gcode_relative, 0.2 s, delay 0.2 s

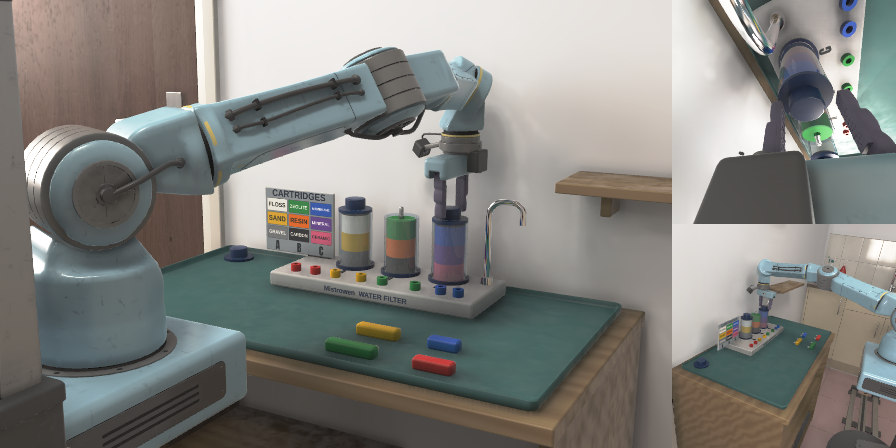R 766 -115 162, 2 0 -100, -99 15 -2, 52. Base. Camera -558 -664 445, 84 50 -22, 51 -86 0

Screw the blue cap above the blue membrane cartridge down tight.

G91 G1 X-2.8 Y8.9 Z0.6 A-0.3 B-0.2 C22.1 S52.1
